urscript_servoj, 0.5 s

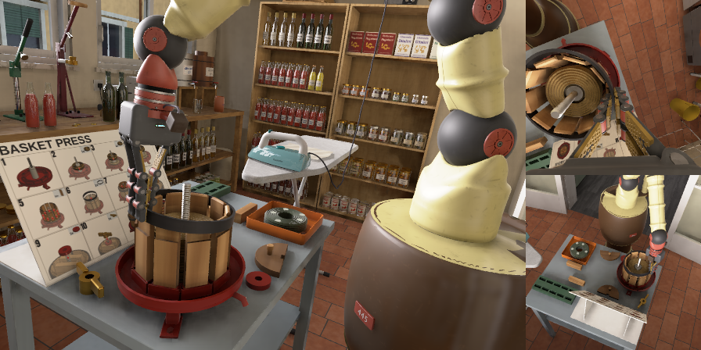R joints 14 22 16 96 5 41 47, 626 -126 209, 9 4 -99, 90 43 10, 4. Torso joints 255. Base. Camera 644 466 460, -36 -89 -29, -93 34 11
servoj([0.2379, 0.3837, 0.2778, 1.6747, 0.0955, 0.7212, 0.8198])
rq_move(246)
set_torso([0.255])
set_base([0.000, 0.000, 0.0000])

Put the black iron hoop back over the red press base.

servoj([0.2378, 0.3823, 0.2757, 1.6731, 0.0948, 0.7282, 0.8208])
rq_move(218)
